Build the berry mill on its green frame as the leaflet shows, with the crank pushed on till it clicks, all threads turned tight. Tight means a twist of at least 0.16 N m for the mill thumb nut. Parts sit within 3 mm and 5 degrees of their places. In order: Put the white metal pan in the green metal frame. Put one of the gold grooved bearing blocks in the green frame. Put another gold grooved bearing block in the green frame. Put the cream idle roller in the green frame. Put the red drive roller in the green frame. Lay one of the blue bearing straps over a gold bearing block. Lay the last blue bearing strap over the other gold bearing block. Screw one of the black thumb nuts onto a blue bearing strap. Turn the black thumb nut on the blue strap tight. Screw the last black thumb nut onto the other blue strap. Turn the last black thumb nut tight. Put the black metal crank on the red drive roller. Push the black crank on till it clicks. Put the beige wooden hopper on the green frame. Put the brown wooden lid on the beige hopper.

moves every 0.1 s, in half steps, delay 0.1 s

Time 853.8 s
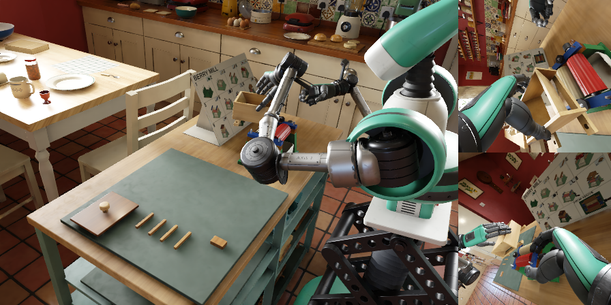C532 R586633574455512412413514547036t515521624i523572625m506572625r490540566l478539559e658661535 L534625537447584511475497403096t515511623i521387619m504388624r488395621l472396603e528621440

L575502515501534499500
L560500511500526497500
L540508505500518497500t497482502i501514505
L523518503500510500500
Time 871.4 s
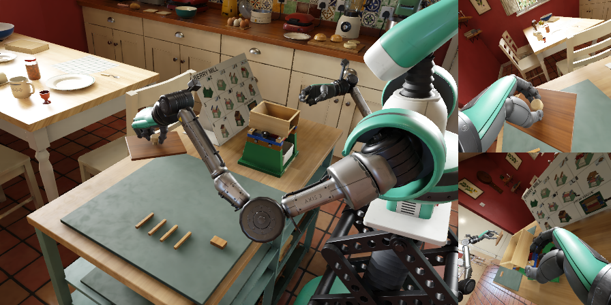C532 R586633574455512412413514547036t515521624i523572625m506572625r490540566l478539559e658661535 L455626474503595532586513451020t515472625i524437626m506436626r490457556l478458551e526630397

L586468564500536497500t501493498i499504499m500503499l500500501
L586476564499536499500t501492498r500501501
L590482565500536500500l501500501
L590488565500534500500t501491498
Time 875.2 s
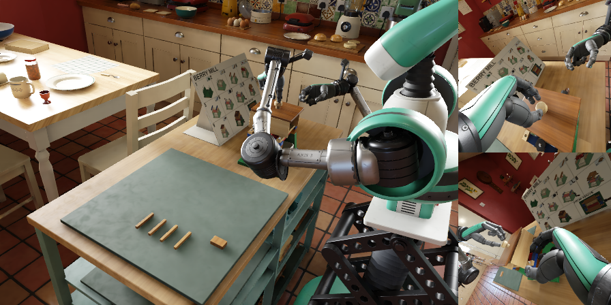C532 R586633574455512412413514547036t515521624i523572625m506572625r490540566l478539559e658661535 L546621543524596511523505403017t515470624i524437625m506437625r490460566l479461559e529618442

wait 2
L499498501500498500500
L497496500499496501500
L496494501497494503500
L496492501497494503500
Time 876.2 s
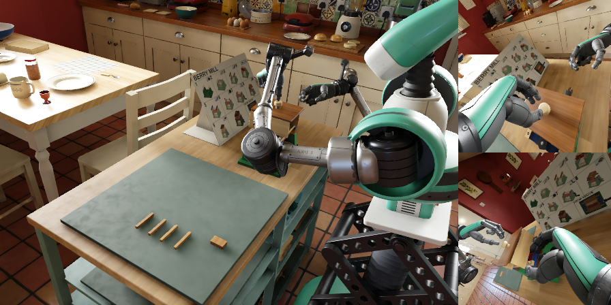C532 R586633574455512412413514547036t515521624i523572625m506572625r490540566l478539559e658661535 L545619543522597510529503404017t515470624i524437625m506437625r490460566l479461559e529616444

L497498500499500501500
L497496500499498501500
L499496501499496501500
L499494501497494503500
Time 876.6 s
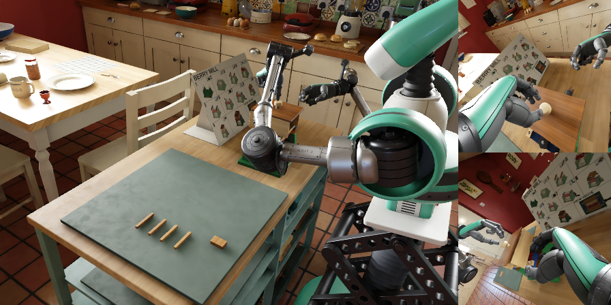C532 R586633574455512412413514547036t515521624i523572625m506572625r490540566l478539559e658661535 L544619543521597509530502405017t515470624i524437625m506437625r490460566l479461559e529615444

L496494501496494501500
L496494501496496501500
L497496500497496503500
L499496501
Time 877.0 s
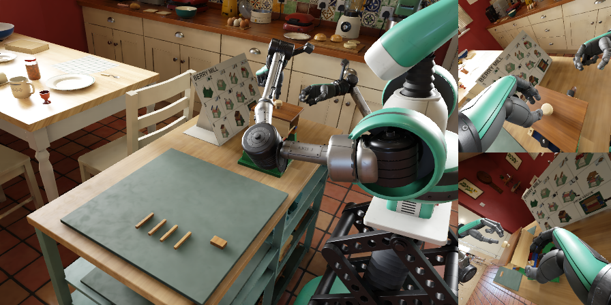C532 R587633574455512412413514547036t515521624i523572625m506572625r490540566l478539559e658661535 L544618544520598507533500406017t515470624i524437625m506437625r490460566l479461559e529613445

L500496500499498501500
hold
hold
hold
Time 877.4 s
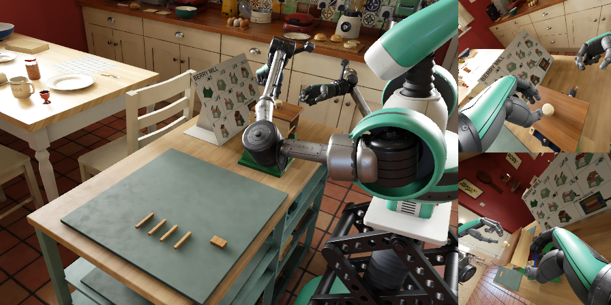C532 R586633574455512412413514547036t515521624i523572625m506572625r490540566l478539559e658661535 L543618544518598506535500406017t515470624i524437625m506437625r490460566l479461559e529612446

Lt500506500i500493500m501493500
L500500500t500512500i500488500m501488500
Lt500513500i500487500m500487500
hold
hold
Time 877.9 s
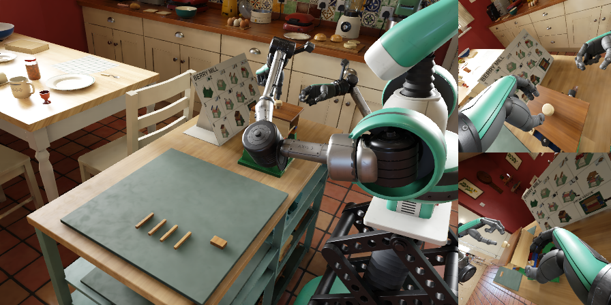C532 R586633574455512412413514547036t515521624i523572625m506572625r490540566l478539559e658661535 L543618544518598506535500406043t515482624i524424625m506424625r490460566l479461559e529612446

hold
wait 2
L501500499501498499500
L503500497501496499500
L504502496499494499500
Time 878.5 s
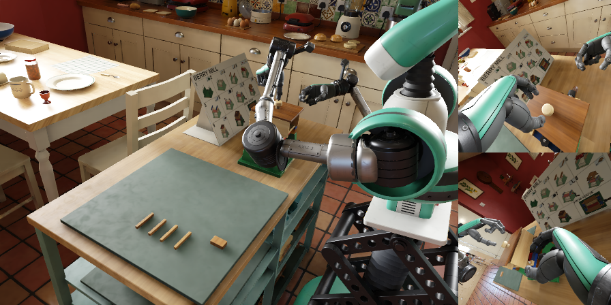C532 R586633574455512412413514547036t515521624i523572625m506572625r490540566l478539559e658661535 L544618544519598507536500407045t515483624i524423625m506423625r490460566l479461559e529613446

L507504496499490499500
L507506496500488497500
L508506494500488497500
L506506494500490497500
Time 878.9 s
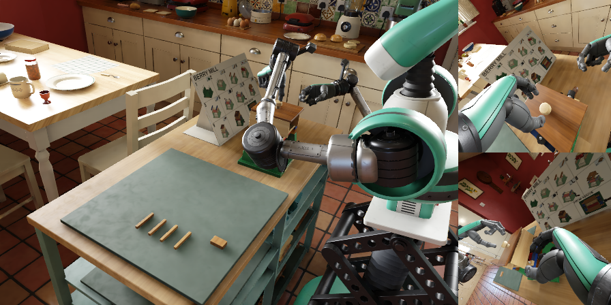C532 R587633574455512412413514547036t515521624i523572625m506572625r490540566l478539559e658661535 L545619543520598508542499409045t515483624i524423625m506423625r490460566l479461559e529613445

L508506494501490499500
L507512496500492500500
L507520499500494500500
L506524500499498499500
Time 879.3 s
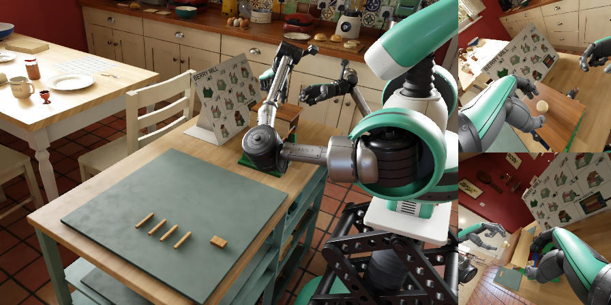C532 R586633574455512412413514547036t515521624i523572625m506572625r490540566l478539559e658661535 L546621542520598509548499412045t515483624i524423625m506423625r490460566l479461559e529615445

L504526501
L503524503
L501520501
L503512500
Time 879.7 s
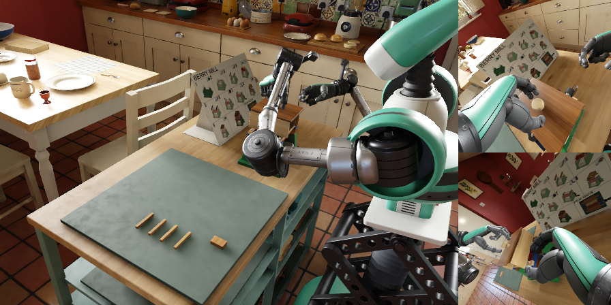C532 R586633574455512412413514547036t515521624i523572625m506572625r490540566l478539559e658661535 L547626543520598509548498412045t515483624i524423625m506423625r490460566l479461559e530618444

L501506499
hold
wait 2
Lt500494500i499505500m500505500
Lt500488500i499511500m500511500
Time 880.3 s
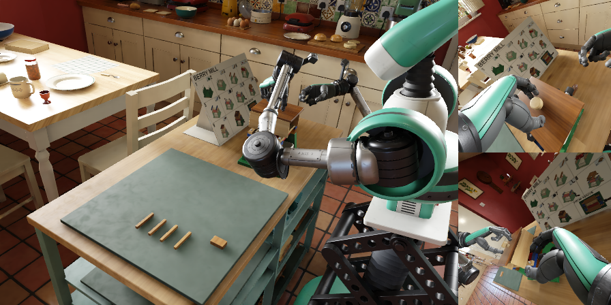C532 R586633574455512412413514547036t515521624i523572625m506572625r490540566l478539559e658661535 L547628542520598509548498412045t515483624i524423625m506423625r490460566l479461559e530619444

Lt500488500i500511500m500512500
Lt500499500i500502500m500501500
Lt501494499i500502500m500502499r500500499l500500499
Lt502483495i499508498m500507497r500500497l501500498
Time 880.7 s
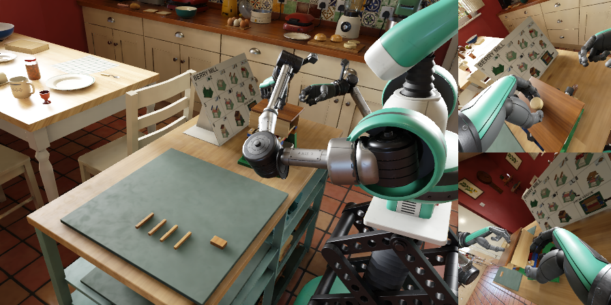C532 R586633574455512412413514547036t515521624i523572625m506572625r490540566l478539559e658661535 L547628542520598509548498412025t515473624i524433625m506434625r490460566l479461559e530619444

Lt503473491i498514496m500514495l501500497
Lt503476491i498514496r500500497
L500496500i498516495m500509497r500500497l501500497
L500490500t502481493r500500497
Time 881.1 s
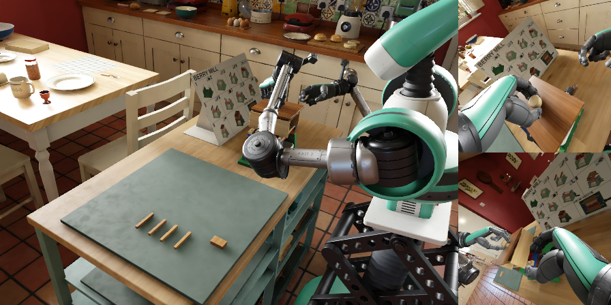C532 R586633574455512412413514547036t515521624i523572625m506572625r490540566l478539559e658661535 L547628542520598509548498412013t515465622i523434625m506439623r490460563l479461556e530619444

L500486500500498500500t502480493i498516495r500500497l500499498
L497490500500496500500i497517495r500500497l500500498
L497496500501496501500t502483494i498515496m500505499l500500498
L496496501501496501500t502486495i498513496m500503499r500499497l500499498
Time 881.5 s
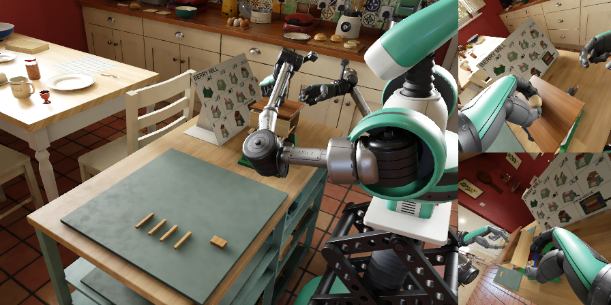C532 R586633574455512412413514547036t515521624i523572625m506572625r490540566l478539559e658661535 L547626543520598509550498413012t515465622i524434625m506441623r491460560l479460554e530618444

L497496500500496500500t502484495i498512497m500504499
L497498500500494500500l500499499
L497498500t503485495i498511497m500503499r499499499l500499499
L497498500500498500500t503487495i498510497m500502499
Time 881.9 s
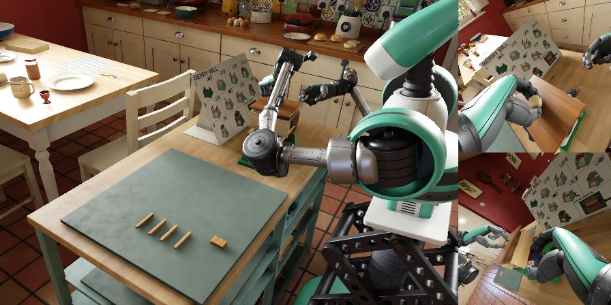C532 R586633574455512412413514547036t515521624i523572625m506572625r490540566l478539559e658661535 L546626543519598510552498415013t514466623i524435625m506441623r491459557l479459552e530618444

L499498499500498500500t503491497i498508498m500499500r499498499l500499499
Lt502494498i499507498
Lt503491498
L500498500t503487496i498509497m500501500
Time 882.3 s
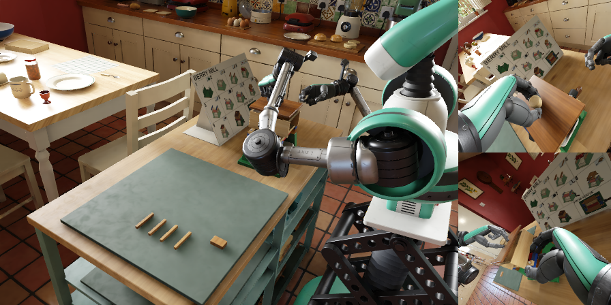C532 R586633574455512412413514547036t515521624i523572625m506572625r490540566l478539559e658661535 L546626543519598510554498416014t515466623i524435625m506441623r490458556l478458551e530618444

Lt503484495i498512497m500503500
Lt503485495
Lt503485495
L500498500499498501500t503487496i498510497m500502499
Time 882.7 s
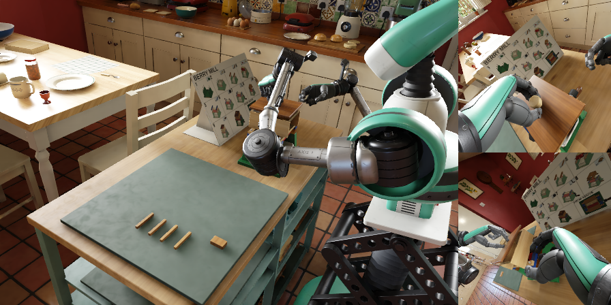C532 R586633574455512412413514547036t515521624i523572625m506572625r490540566l478539559e658661535 L546626543519598510554498416013t515466623i524435625m506441624r490457556l478458551e530618444

Lt503491498i498508498m500499501
L501498499t503494499i498507498m500497501
L501498499500498503500t502496500i499506499m500496502
Lt502497499i499505499m500495502r500500501l500500501
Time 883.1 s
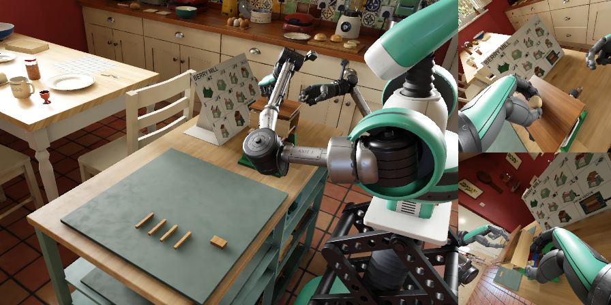C532 R586633574455512412413514547036t515521624i523572625m506572625r490540566l478539559e658661535 L546626543518598510555498416014t515467624i524435625m506441624r490457556l478458551e530617445

L501498499499498501500t502498499i499504499r500500502l501501502
L501500499497498503500t502499499r500501503l501501503
L501500499497498503500t501499500m501500500r500501503l501501503
L500498500499498501500t501497499m500502499r500501503l500501503
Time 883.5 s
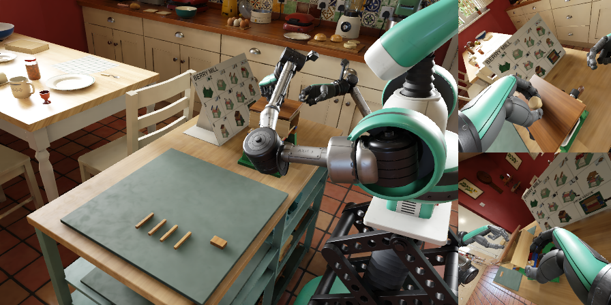C532 R586633574455512412413514547036t515521624i523572625m506572625r490540566l478539559e658661535 L546626543516598509556498417018t516469624i524435625m506437625r490458558l479459553e530617446

L500498500499496501500t501492498i499505499m500503498r500500501l500501501
Lt501490497i499506498m500504498r500499499l500500499e496490501
L501500499499498504500t501489497i499507498r500499497l501499498
L501500499499498504500t501486496i499509498m500504499l501499498
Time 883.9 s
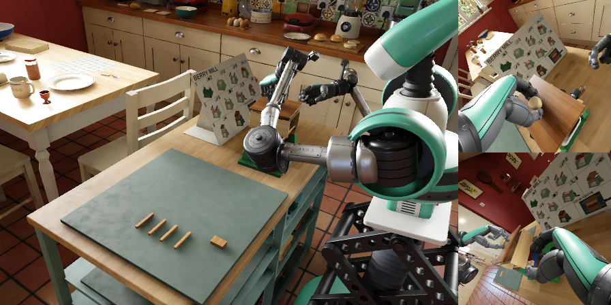C532 R586633574455512412413514547036t515521624i523572625m506572625r490540566l478539559e658661535 L546626543515599508558498418015t516468624i523436625m506440624r490458560l478460554e529615446

Lt502485495i499510497m500504498r500499497l500499498
L501498499499498501500
L501498499499496501500t502490497i499508498m500502499l500499499
L500498500499496501500t501492498i499507498m500501500
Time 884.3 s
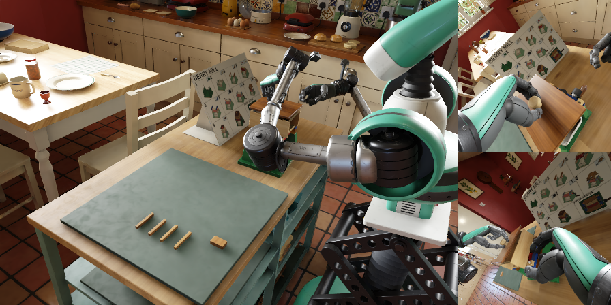C532 R586633574455512412413514547036t515521624i523572625m506572625r490540566l478539559e658661535 L546626543513599507559499419013t515466623i524436625m506441624r490457557l478459552e530615446

L501498501497498503500t501493498l500500499
Lt501494499i499506499m500500501
L501498499t502496499i499505499m500499500
L501498499501498501500t502497500r500500501l501500501
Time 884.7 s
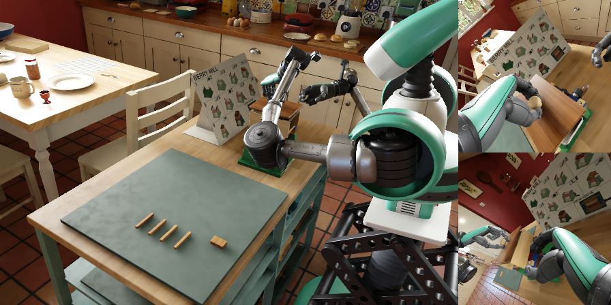C532 R586633574455512412413514547036t515521624i523572625m506572625r490540566l478539559e658661535 L546626543511599506560498420014t515467624i524435625m506441624r490457556l478458551e530614447

L501498499500498503500t502498500i499504499m500498500r500501502l501501502
Lt501498500r500501503l501501503
Lt501498499i499503499r500501503l501501503
Lr500501503l501501503
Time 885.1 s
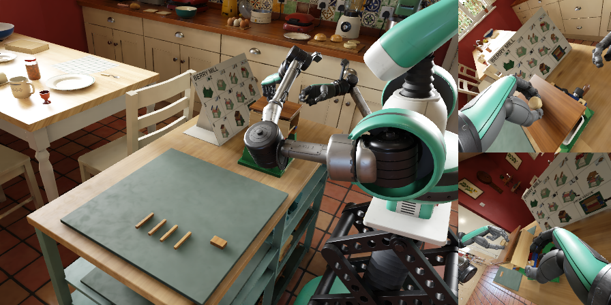C532 R586633574455512412413514547036t515521624i523572625m506572625r490540566l478539559e658661535 L546626543510599506561499421017t516469625i524436626m506438625r490458558l478459553e530614448

Lr500501503
Lt500496499l500500502
L500500500t501492498i500504499m500502499l500500501
L500500500500498500500t501487496i499507498m500505498r500499498l500499499
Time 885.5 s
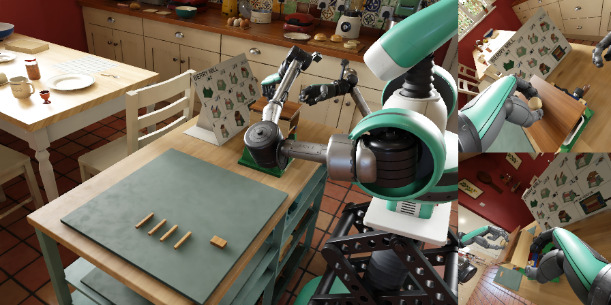C532 R586633574455512412413514547036t515521624i523572625m506572625r490540566l478539559e658661535 L546626543510599506561499421017t515469624i523436625m506438625r490459562l479460556e530614448

L499502501t502485496i499508498m500506498r500500497l500499498
L499502501500498500500m500504499r500500497
L499506501t502488497m500502500r500499497l500499498
L500508500t501492498i499507498m499500500r500499497l500499498
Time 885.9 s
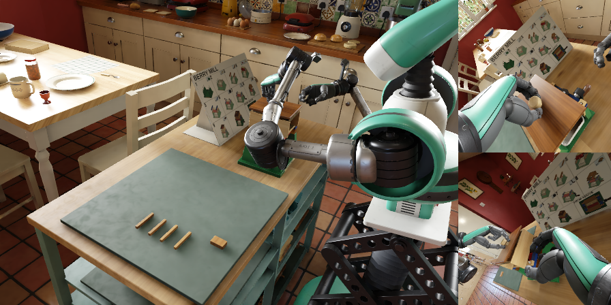C532 R586633574455512412413514547036t515521624i523572625m506572625r490540566l478539559e658661535 L546627543510599506562499421014t515467624i524435626m506441624r490459559l478459554e530614448

L500508500t501495498i499506498m500499500l500499498
L501506499t501497499i499505499m500498501
Lt501497499i499504499r500500501l501501500
Lt501497499m500499500r500500502l501501501
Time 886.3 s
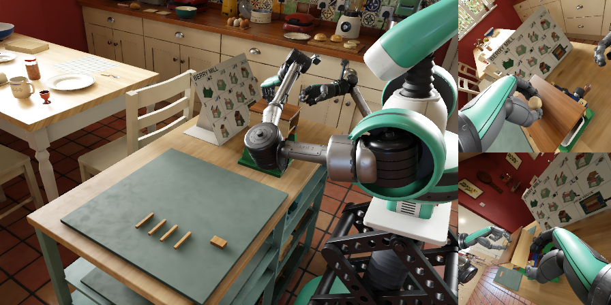C532 R586633574455512412413514547036t515521624i523572625m506572625r490540566l478539559e658661535 L546629543510599506562499422015t515468624i524436625m506440624r490458557l478458552e530615447

Lt501498500r500501503l501501502
L500500500i500503500m500498501r500501503l500501503
Lt501496499i500504499m500499500
Lt501495499l500500501
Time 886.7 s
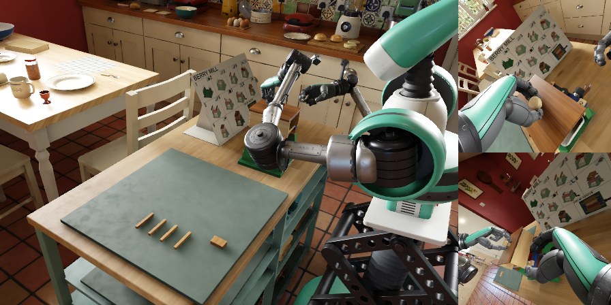C532 R586633574455512412413514547036t515521624i523572625m506572625r490540566l478539559e658661535 L546629543510599506562499422016t515469624i524436626m506440624r490459560l479460555e530615447

L501498499500498500500t500496499
Lt500497499i499503499
Lt500498500m500499501
L501500499r500500501l501501501
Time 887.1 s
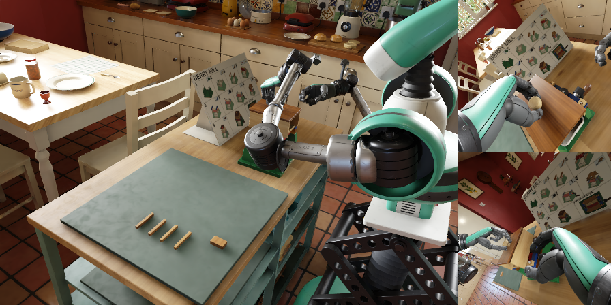C532 R586633574455512412413514547036t515521624i523572625m506572625r490540566l478539559e658661535 L546629543510599506563499422017t515469624i524436625m506439624r490459561l478460555e530615447

L501500499500498500500t501495499i499504499m500500501
Lt501496499
Lt501497499i500503499m500499500
L503500500501498499500t501498499
Lm501498501
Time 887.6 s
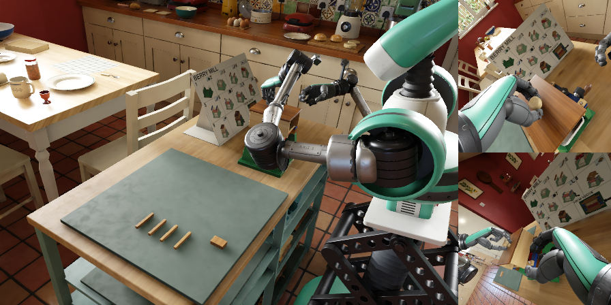C532 R586633574455512412413514547036t515521624i523572625m506572625r490540566l478539559e658661535 L546629543509599506563499423017t515469624i524436625m506440624r491459562l479461556e531615448

hold
L500500500t501493498i499505499m500501500
Lt501489497i498507498m500502499r499500499l500499499
Lt501486496i498508498m500503499r499500497l500499498
hold
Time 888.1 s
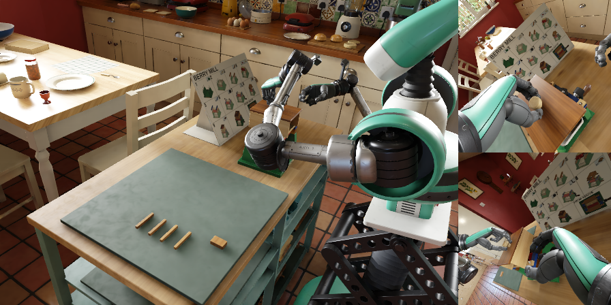C532 R586633574455512412413514547036t515521624i523572625m506572625r490540566l478539559e658661535 L546629543510599506564499423016t515468624i524436625m506440624r490459561l479460555e531615448

Lt501494499i500504499m500502500r500500499
Lt500501500i501500500m499500500r501500502l500500501
Lt500502500i500499500m500499500
Lt500502500i500498500m500498500
Lt500503500i500498500m500497500l501501501
Lt500503500i500497500m500496500
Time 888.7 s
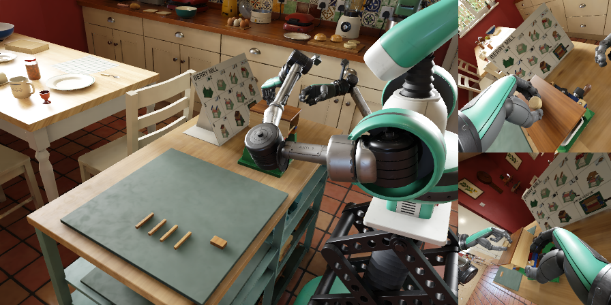C532 R586633574455512412413514547036t515521624i523572625m506572625r490540566l478539559e658661535 L546629543510599506564499423019t515470624i524434626m506439624r491459561l478460555e531615448

Lt500510500i500492500m500488501r499500502l500500501
Lt500515500i499487500m501481501l500500502
Lt500514500i500488500m501481501
Lm501484501r500500502l500501502
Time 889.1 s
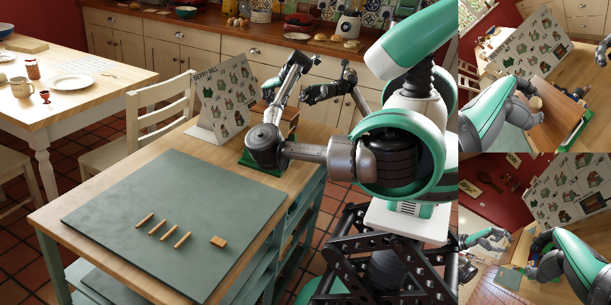C532 R587633574455512412413514547036t515521624i523572625m506572625r490540566l478539559e658661535 L546629543510599507564499423037t515479624i524426626m506429624r490459563l479460557e531615448

Lt500504500m500489500r500500502l500500502
Li500499500
Lm500496501r500500501
Lm500499501r500501501
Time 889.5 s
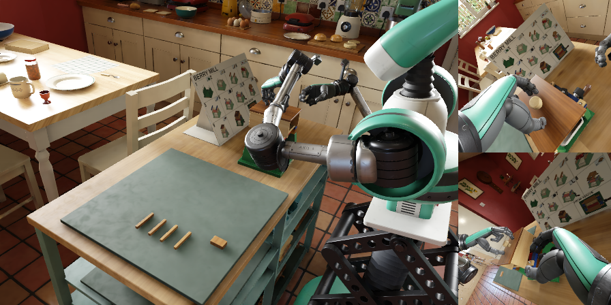C532 R587633574455512412413514547036t515521624i523572625m506572625r490540566l478539559e658661535 L546629543510599507564499423057t515488624i524419626m507413624r490459565l478461559e531615448

Lm500501501
hold
Lm500502501
Lm500503501
L500498500m500504501
L501490499m499505500
L500474497
L501456496e496468507
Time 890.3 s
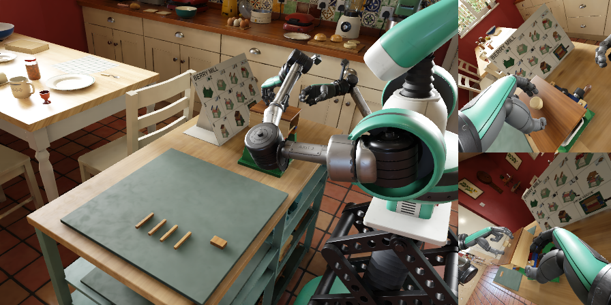C532 R586633574455512412413514547036t515521624i523572625m506572625r490540566l478539559e658661535 L546628543510599507564499423055t515488624i524419626m506418626r490460566l478460559e531614448

L503448486e489456497
L507454473499500501500m501500500e481454485
L512462453e473450468
L518466431e464442448
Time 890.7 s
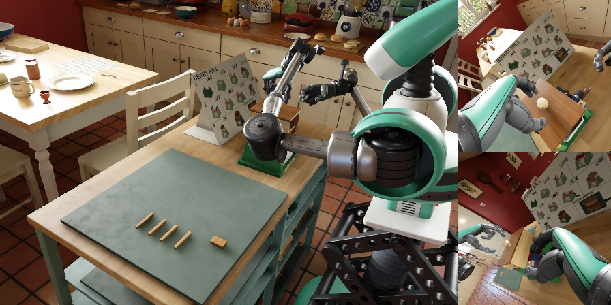C532 R587633574455512412413514547036t515521624i523572625m506572625r490540566l478539559e658661535 L547619540510599507564499423054t515488624i524419626m506418626r490460566l478460559e528607447

L522464415e464436437
L524460406e470452437
L526460408e480472446
L522464415e484480451
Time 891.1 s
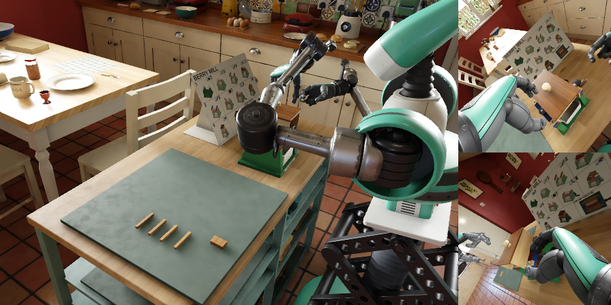C532 R586633574455512412413514547036t515521624i523572625m506572625r490540566l478539559e658661535 L551611524509599507564500423054t515488624i524419626m507418625r490460566l478460559e521596435

L518472433e488474458
L511482455e493474468
L507488476e497482483
Le499490493
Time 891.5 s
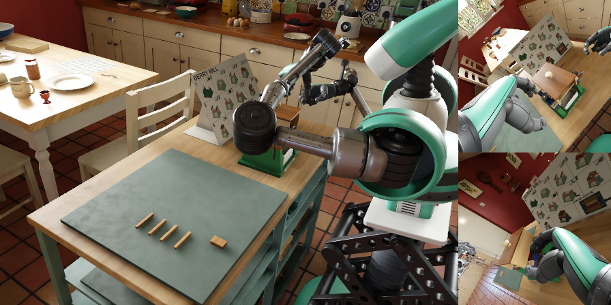C532 R587633574455512412413514547036t515521624i523572625m506572625r490540566l478539559e658661535 L555605510510599507564499423054t515488624i524419626m507418625r490460566l478460559e519591426

L501500499
hold
hold
hold
